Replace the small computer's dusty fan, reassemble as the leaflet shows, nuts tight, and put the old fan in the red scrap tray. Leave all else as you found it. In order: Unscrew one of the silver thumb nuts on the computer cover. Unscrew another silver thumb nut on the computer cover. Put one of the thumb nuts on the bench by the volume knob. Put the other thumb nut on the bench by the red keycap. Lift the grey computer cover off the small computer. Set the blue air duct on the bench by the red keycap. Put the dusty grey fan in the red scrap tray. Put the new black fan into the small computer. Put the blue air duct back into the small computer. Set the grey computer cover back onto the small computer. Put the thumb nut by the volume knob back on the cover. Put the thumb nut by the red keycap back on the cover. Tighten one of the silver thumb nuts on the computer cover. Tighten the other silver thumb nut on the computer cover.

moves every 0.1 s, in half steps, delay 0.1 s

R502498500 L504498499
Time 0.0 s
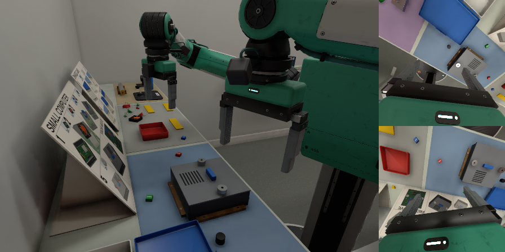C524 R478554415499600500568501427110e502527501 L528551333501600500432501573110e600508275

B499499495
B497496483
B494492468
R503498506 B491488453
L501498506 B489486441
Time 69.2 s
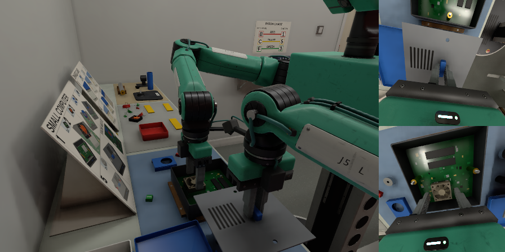C524 R506600378500600500534500406064e497524469 L533585334500600500594500533013e594544266

R502514502
hold
hold
R502498502500500500495
hold
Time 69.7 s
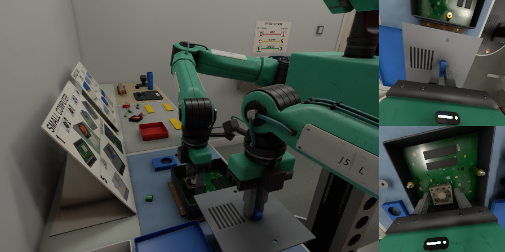C524 R506602378500600500534500406064e497525469 L533585335500600500594500533013e594544266

R500498502500500500495
hold
R502500502500500500495
hold
R502498502500500500495
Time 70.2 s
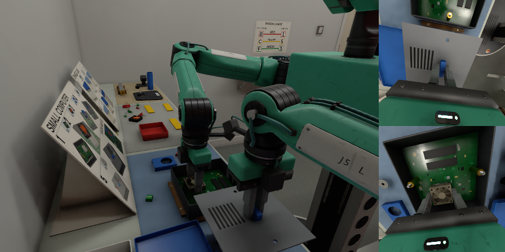C524 R506602378500600500534500406050e497525469 L533585335500600500594500533013e594544266

hold
R502498502500500500495
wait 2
R500474502
R500448506
R492428524
R480426546e508464550
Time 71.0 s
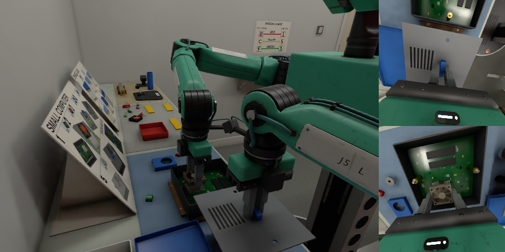C524 R506595379500600500534500406049e498523469 L533585334500600500594500533013e594544266

R468452574e508476574
R459482594e507498590
R455496602e509510596
R455498602e515510596
R455500600e519510590
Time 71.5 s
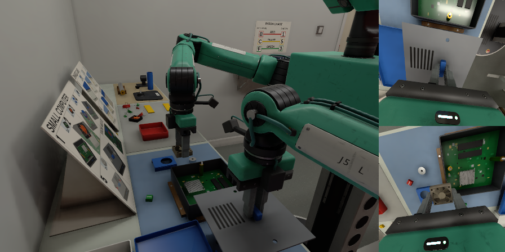C524 R494587403500600499534499406049e501519496 L533585335500600500594500533013e594544266

R455500600e523512588
R455498600
R455498600
R457500600
R457500600e534514568
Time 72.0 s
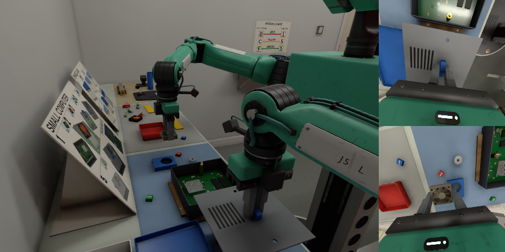C524 R482587428500600499534499406049e507522515 L533585335500600500594500533013e594544266

R455498600e536512564
R455496598e536512558
R457498598e536514554
R457500600e534516548
R455498600e532514542
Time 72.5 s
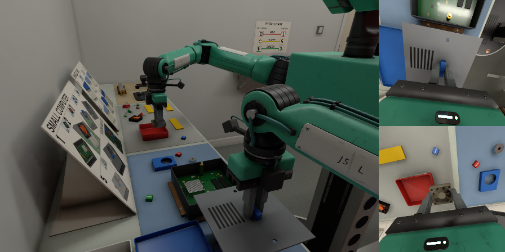C524 R470587455500600499534499406049e518526534 L533585335500600500594500533013e594544266

R459500594e528512534
R472514566
R484524536
R494518512
hold
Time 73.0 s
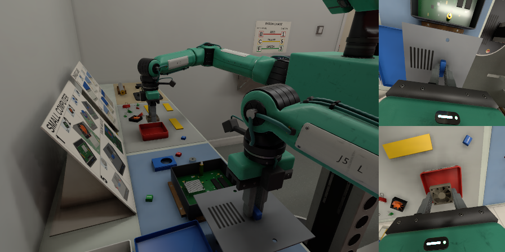C524 R461591473500600500534500406049e524530542 L533585335500600500594500533013e594544266

R504498500
hold
R502498500500502500500
R502498498
R502508496
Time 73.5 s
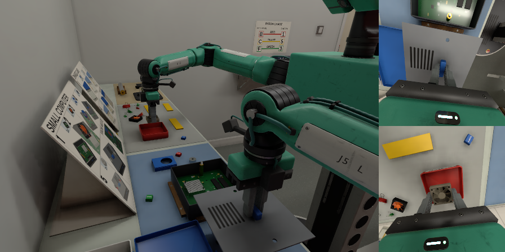C524 R461591473500600500533500406049e525530542 L533585335500600500594500533013e594544266

R502528490
R500548490
R500558494500498502500
R502552498
R504538498
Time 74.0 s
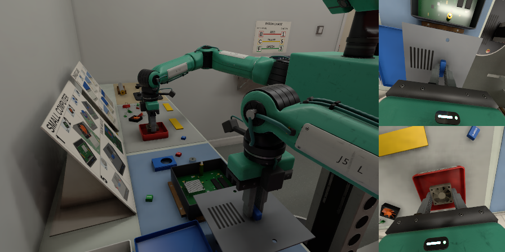C524 R461604471500600500534500406049e523534541 L533585335500600500594500533013e594544266

R502520500
R502506500
R502504500500500500510
R502504500500500500509
hold
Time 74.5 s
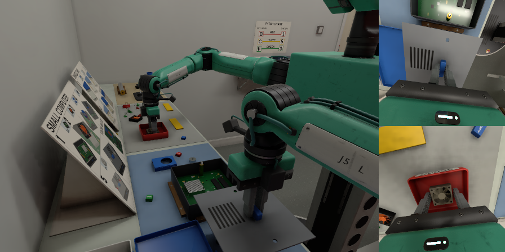C524 R461607471500600500534500406059e522535541 L533585335500600500594500533013e594544266

hold
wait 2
R502474500
R500446500500502500506e502482500
R496418506500512500500e504470500
R490408516500526500500
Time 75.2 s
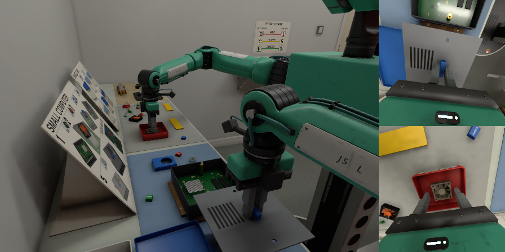C524 R461597472500600500530500405064e523531541 L533585335500600500594500533013e594544266

R476430540500560500500
R460464562500594500500
R452488572500610500500
R450496572500612500500e498496498
R452498572500610500500e494494494
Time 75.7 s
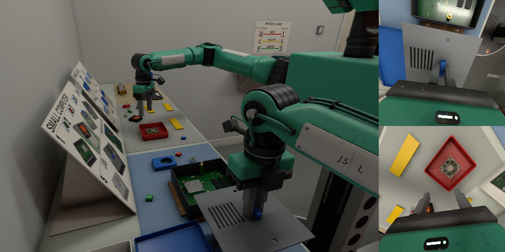C524 R451587485500600500460500409064e525530543 L533585335500600500594500533013e594544266

R452496572500610500500e492498492
R454498572502612500500e490502490
R454500572502612500500e486500486
R452504572502610502500e486500484
R456510568502602502500e480502480
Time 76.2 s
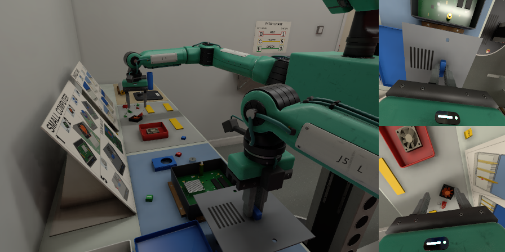C524 R437587505501600499400501490064e524529542 L533585335500600500594500533013e594544266

R472524544502570502500
R488536520500534502500
R498526506
hold
hold
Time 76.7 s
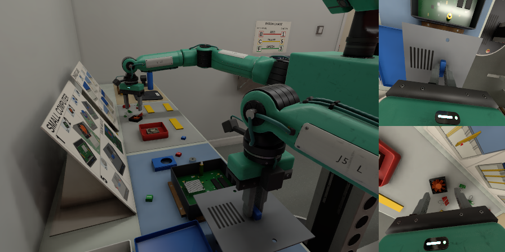C524 R431594513500600499406500534064e522531539 L533585335500600500594500533013e594544266

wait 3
R504496498
hold
hold
R502496498
hold
hold
R508512494
R512530490
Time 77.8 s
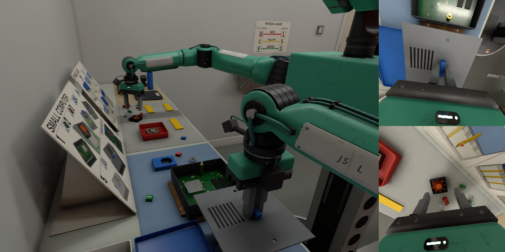C524 R431594513500600499406500534064e522531540 L533585335500600500594500533013e594544266

R512544490502502500500
R508550492
R506542494500500500500
R504528498
R504512500
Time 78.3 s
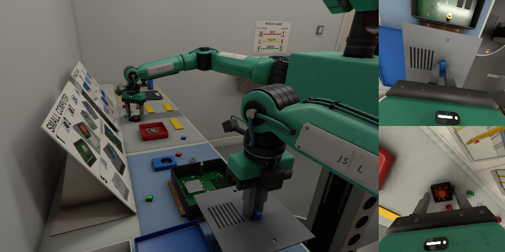C524 R433605511500600500406500534064e521535540 L533585335500600500594500533013e594544266

hold
hold
R502496498500500500495
hold
R502496498500500500495
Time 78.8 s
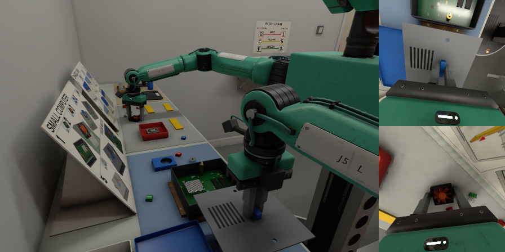C524 R433607511500600500406500534059e521536540 L533585335500600500594500533013e594544266

hold
R502496500500500500495
hold
R502498500500500500495
hold
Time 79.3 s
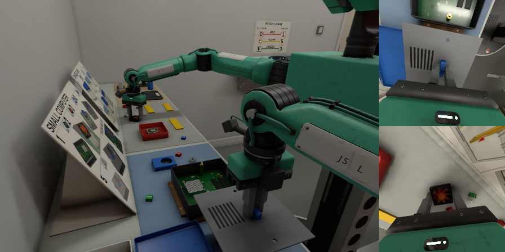C524 R433607511500600500406500534050e521536540 L533585335500600500594500533013e594544266

R502498498500500502495
hold
R504498500500500500500
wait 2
R502474498
R502446498
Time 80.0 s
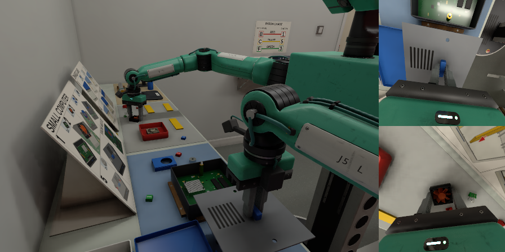C524 R433607511500600500406500534049e522536540 L533585335500600500594500533013e594544266

R504418492500498500500e500472496
R512406482500492500500e502468498
R526426452500478500500e504476500
R543460424500464500500e502484500
R551484410500456500500
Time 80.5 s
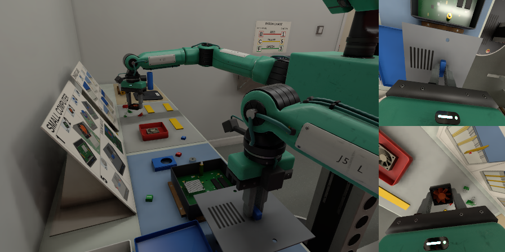C524 R436589506500600499404500527049e523530541 L533585335500600500594500533013e594544266

R553492404500454500500
R553496404500454498500
R553498404500454498500
R553498406498456500500e482490478
R553498404498454500500
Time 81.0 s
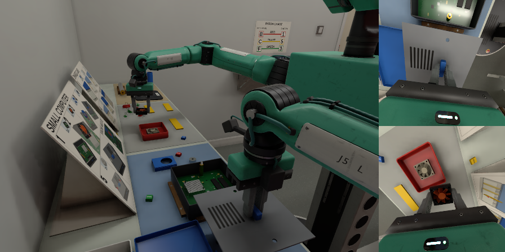C524 R449587481500600501401500484049e523528540 L533585335500600500594500533013e594544266

R553496404498454500500
R553498404500454498500
R553498406500456498500
R553498404498456500500e470488456
R553496404498454500500e468482448
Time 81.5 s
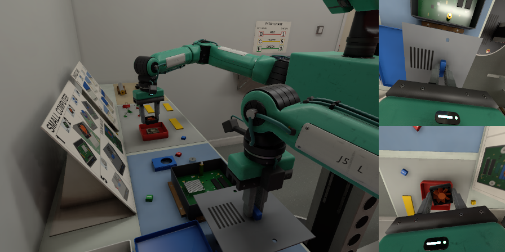C524 R463587456500600500417500444049e517526532 L533585335500600500594500533013e594544266

R553496404500454500500
R555496404500454500500
R553498404498454500500
R553498408498456500500e468490430
R553498406500454500500e470486428
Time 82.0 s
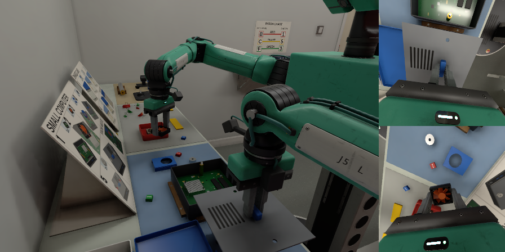C524 R477587429500600500449500414049e508522517 L533585335500600500594500533013e594544266

R553496406500454500500
R553498406498456500500
R553498406498456500500
R553498406500454500500e481494412
R553498406500454500500
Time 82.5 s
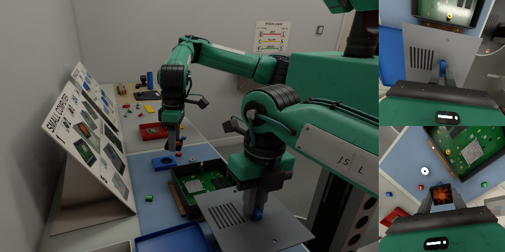C524 R493587401500600500494500400049e500520491 L533585335500600500594500533013e594544266

R553498406498454500500
R549512414498458500500
R542528426498464500500
R526540454500476500500
R512542484e496522476
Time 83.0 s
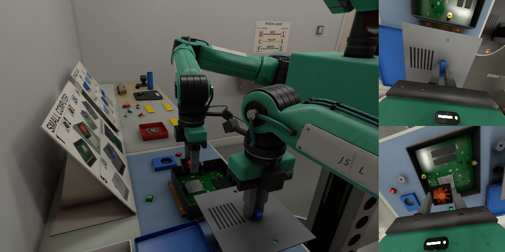C524 R504590380500600500529500404049e498522472 L533585334500600500594500533013e594544266

R504526500498498500500e498512494
hold
hold
R500498502
R500502502
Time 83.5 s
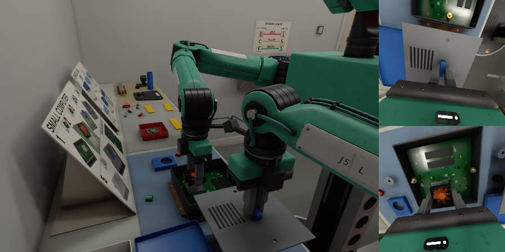C524 R506596377500600500534500406049e497525469 L533585335500600500594500533013e594544266

R502512506
R502520508500502500500
R502522506
R502518504
R502516502
